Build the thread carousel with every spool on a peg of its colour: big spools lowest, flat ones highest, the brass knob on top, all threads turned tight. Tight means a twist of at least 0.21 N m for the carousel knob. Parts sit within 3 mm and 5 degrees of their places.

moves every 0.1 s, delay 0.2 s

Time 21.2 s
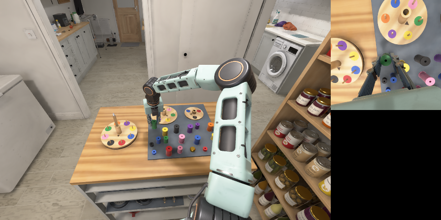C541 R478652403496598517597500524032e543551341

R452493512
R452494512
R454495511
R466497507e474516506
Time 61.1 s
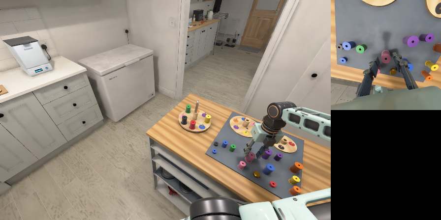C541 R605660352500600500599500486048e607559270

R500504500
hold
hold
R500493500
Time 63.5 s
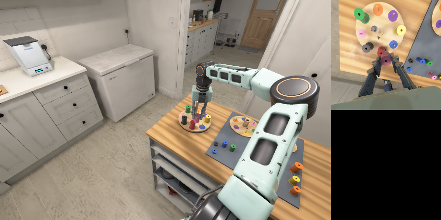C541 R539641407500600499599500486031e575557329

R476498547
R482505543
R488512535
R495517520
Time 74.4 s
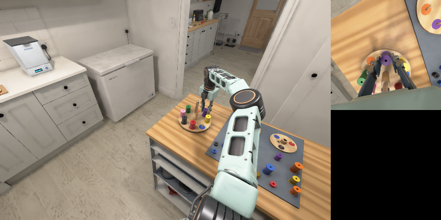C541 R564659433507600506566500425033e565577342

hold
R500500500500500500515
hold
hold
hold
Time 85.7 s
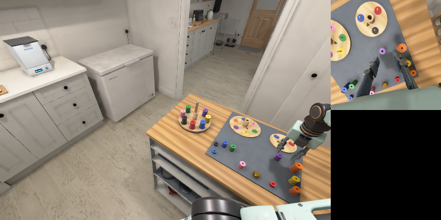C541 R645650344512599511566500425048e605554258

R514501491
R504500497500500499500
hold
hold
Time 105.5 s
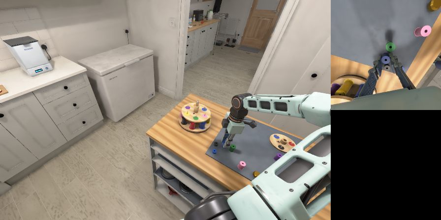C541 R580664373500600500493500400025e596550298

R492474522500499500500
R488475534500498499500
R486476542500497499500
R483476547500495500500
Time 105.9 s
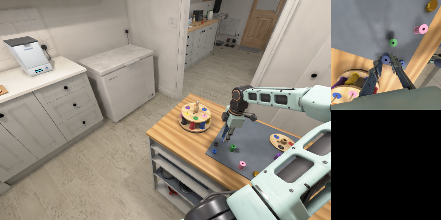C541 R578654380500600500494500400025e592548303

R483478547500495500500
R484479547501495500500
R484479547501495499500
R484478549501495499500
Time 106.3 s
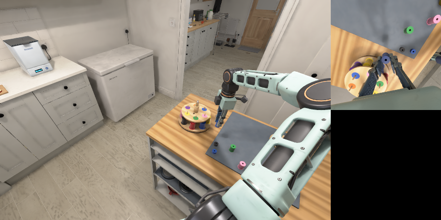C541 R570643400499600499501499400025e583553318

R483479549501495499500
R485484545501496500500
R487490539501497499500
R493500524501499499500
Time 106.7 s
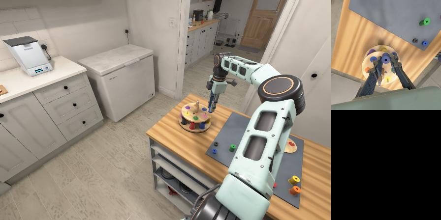C541 R563634421499600499509499400025e568561336

R497507511
R501506503
hold
hold
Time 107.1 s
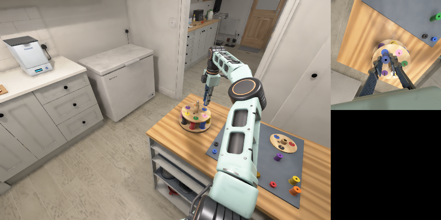C541 R560635430500600500511500401025e561566342

hold
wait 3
R500501501
hold
hold
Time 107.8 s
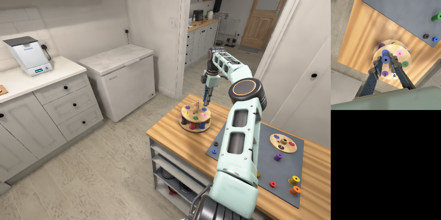C541 R560635430500600500510500401025e561566342

hold
R501504500
R500509500
R500515500
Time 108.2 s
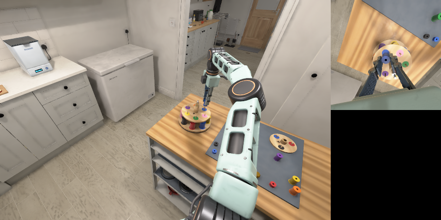C541 R560636430500600500510500401025e561567342

R500518501
R500516501
R500512500
R500506499
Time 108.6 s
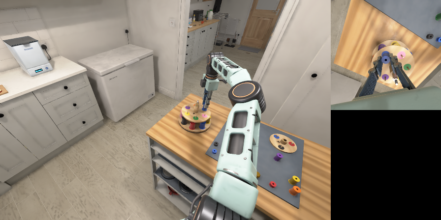C541 R560643430500600500510500401025e562570342

hold
R500500499
R501500498
hold
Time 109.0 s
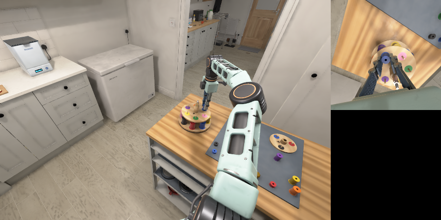C541 R560644430500600500510500401025e563570342

hold
hold
R500500500500500500516
hold
hold
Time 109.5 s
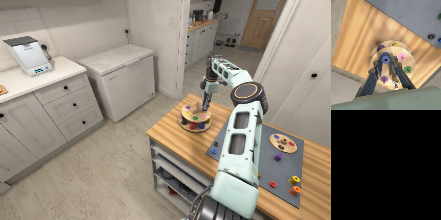C541 R561644429500600500510500401025e564569341

hold
hold
hold
R500496500
R500489500
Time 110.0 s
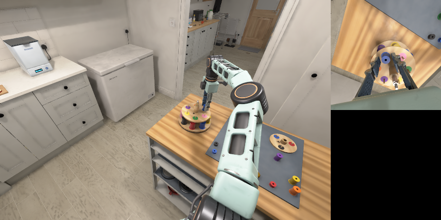C541 R561644429500600500510500401041e564569341

R501483496
R504479490
R510483480500498500500
R515495467500495500500
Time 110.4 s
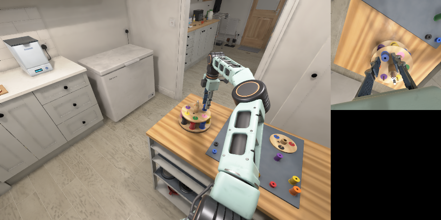C541 R561638427500600500510500401041e565565339

R519505458499492500500
R520510455499489501500
R519512455499487501500
R520513454499486501500
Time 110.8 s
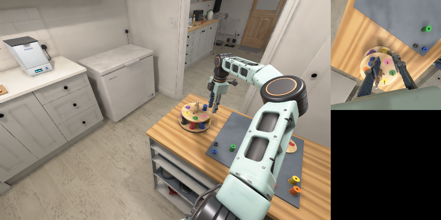C541 R569638411501600500522500402041e580556324

R520513455499486501500
R520514454499486501500
R520514453499487500500
R520513455499488500500
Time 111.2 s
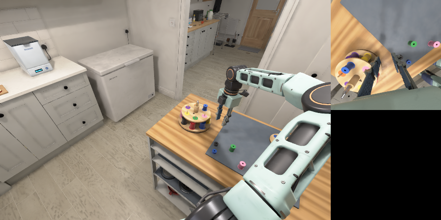C541 R578644390500600501543501410041e592551306

R519514457499489501500e517500463
R519515459499491501500e515502465
R514514469499494500500e510502474
R507512483
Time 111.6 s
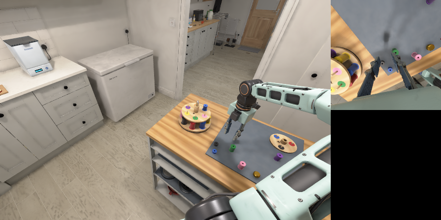C541 R586650371500600501557501418041e599550289

R502509493
hold
hold
hold
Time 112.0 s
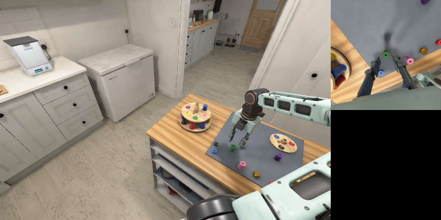C541 R588654366500600500559500419041e600550286

R501504500
R501510500
R500517501
R500521500
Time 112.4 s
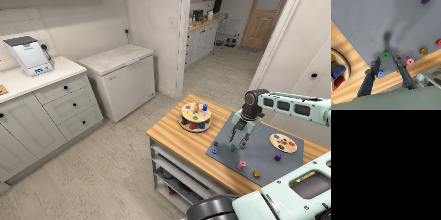C541 R589656366500600500559500419041e601551287

R501518500
R500512500500499500480
R500507500
R500504500
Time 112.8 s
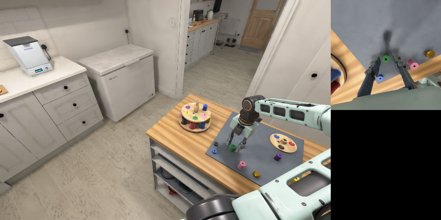C541 R589663367500600500559500419039e602555289

hold
hold
R500495500
R498489501500501500495
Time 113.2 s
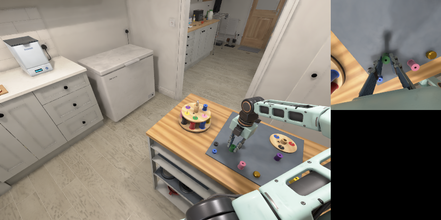C541 R589664367500600500559499419025e602556289

R491483508
R484480515500500500500
R477479523
R470478528
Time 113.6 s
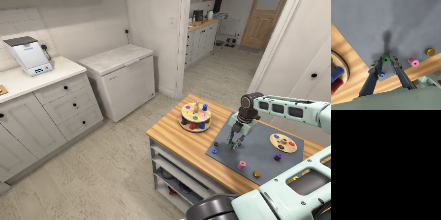C541 R584656371500600500559500419025e600552291

R468479530
R468479531
R467479531
R466480531
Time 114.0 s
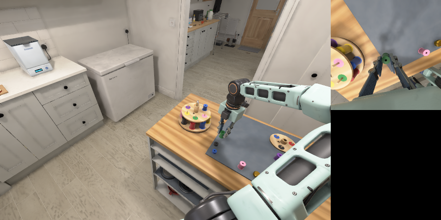C541 R571648383500600499559499419025e593550303

R467480531
R467480531
R467480532501500500500
R468482531
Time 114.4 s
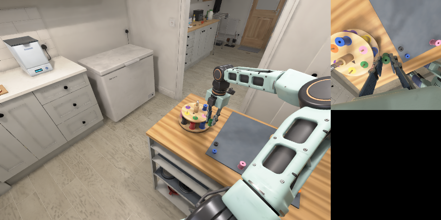C541 R556639396500600499559499419025e584549316

R471487527
R477494522
R486501513
R494507506
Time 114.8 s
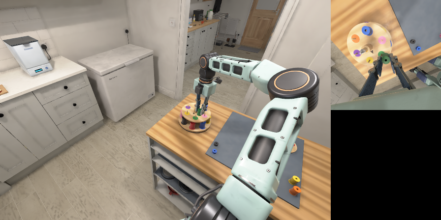C541 R544633408500600499559499419025e574551327

hold
R501502500
hold
hold
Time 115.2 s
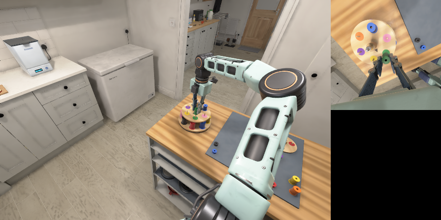C541 R542635410500600500559500419025e573552328

R500504500
R501509499e504507501
R500515499
R500518500
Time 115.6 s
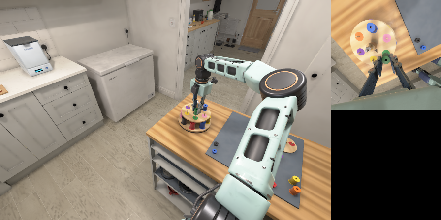C541 R543637410500600500559500419025e573554328

R500517500
R500513500
R500506500
hold
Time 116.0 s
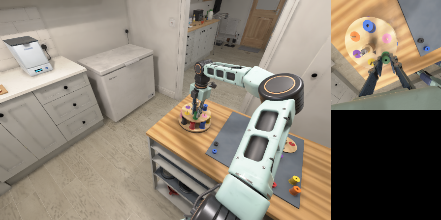C541 R543644409500600500559500419025e574557329

hold
R500500500500500500516
hold
hold
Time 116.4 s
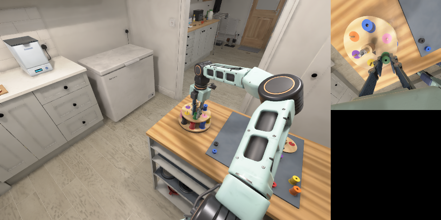C541 R542644409500600500559500419027e574557329

hold
R500499500
R500492500
R501485499
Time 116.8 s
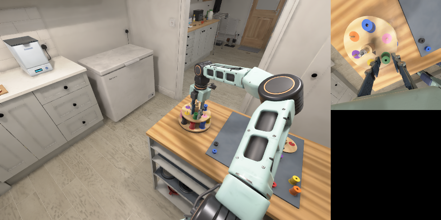C541 R542644409500600500559500419041e574557329

R505480494
R509480487
R517488476500498500500
R524500467500496500500
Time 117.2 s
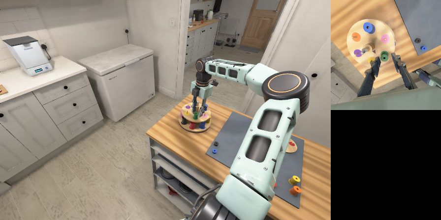C541 R545636407500600500559500419041e576552325

R528507462499495500500
R528511460499494501500
R529513459499494501500
R529513459499493500500
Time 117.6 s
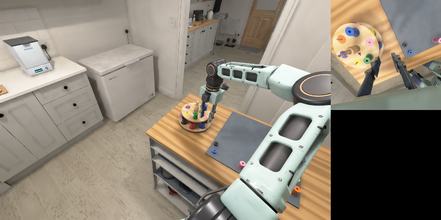C541 R556638391500600500565500424041e586547310

R528513459499492500500e521499463
R529513459499492500500e520501461
R530513459499493500500e517501460
R528513459499493500500e514501461
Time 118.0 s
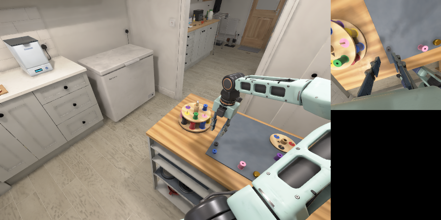C541 R569644373500600500573500432041e595546293

R528513459499493500500e512502460
R528512460500493500500
R529512460499494500500
R526511464499495500500
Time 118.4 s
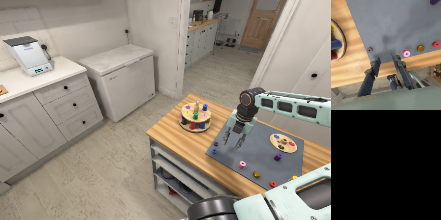C541 R582650355500600501580500440041e601547275

R519509473
R512506482499499500500
R506503492
hold
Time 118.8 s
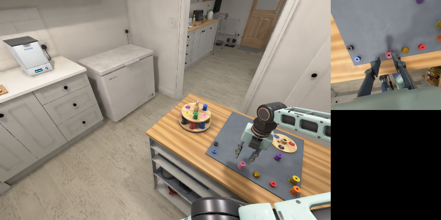C541 R590654342500600500583500444041e602547263

hold
R500499500500500500500
hold
R500501500
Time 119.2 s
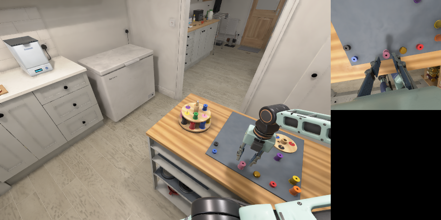C541 R591654342500600500583500444041e602547262

R501505500
R501509500
R501516500e506510503
R500521500e507513505
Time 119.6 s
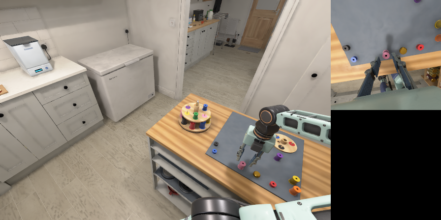C541 R591656342500600500583500444041e602548263

R500518500
R500512500500499500480
R500507500
hold
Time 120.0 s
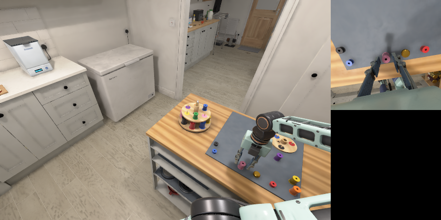C541 R591663342500600500583500444040e605553265

R500501500
hold
hold
R500500500500501500494
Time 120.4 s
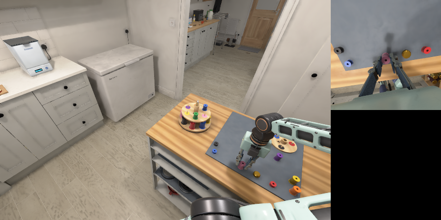C541 R591664342500600500583500445026e605553265

hold
hold
R500494500
R499488502
R495483512500499500500
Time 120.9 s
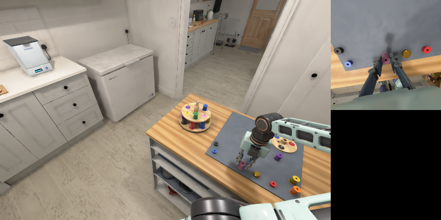C541 R591664342500600500583500444026e605553265

R490482523500497500500
R485482533500495500500
R481482540500493499500
R480482543500492500500e496503538
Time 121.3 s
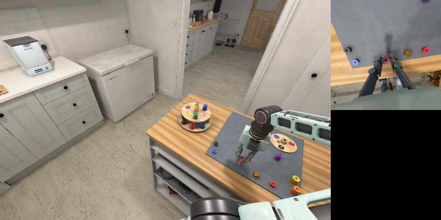C541 R588656349500600500584500447026e603550272

R480483544500491500500e495506538
R480483544501489500500e492506538
R479483545501488500500e489505539
R479483544501488500500e487505539
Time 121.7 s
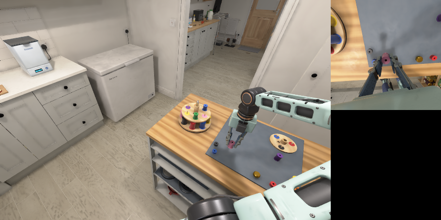C541 R579649368500600499591500458026e600552289

R479483545501488500500e485506539
R480483544501489499500e483507538
R479483545501489499500
R479483544500490500500
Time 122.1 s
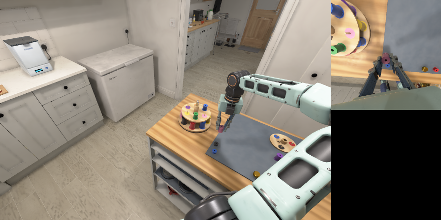C541 R570641387500600499597500476026e594555307

R480485543500491500500
R482489540501493500500
R485495533502496499500
R490502520501498499500
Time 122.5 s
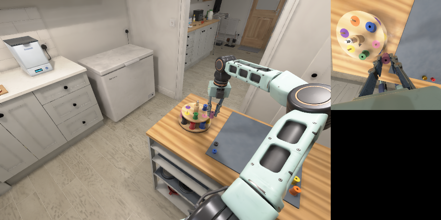C541 R561634406499600499600500490026e582559324

R496508508
R500506502
R501502500
R500500500
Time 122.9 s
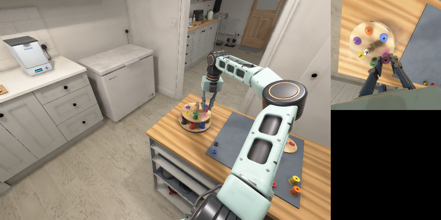C541 R557635414500600499600499493026e578561329

hold
R500501500
R500504500
R500509501
R499514501
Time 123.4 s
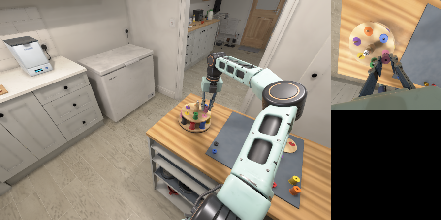C541 R557636414500600500600500493026e578562329

R499518500
R500516500
R501512500
R500507500
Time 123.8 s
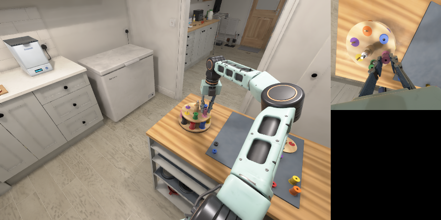C541 R557643414500600500600500493026e579565330

R500502500
hold
hold
R500500500500500500515
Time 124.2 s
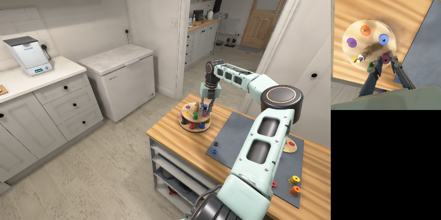C541 R557644414500600500600500493026e579565330

hold
hold
hold
R500496500
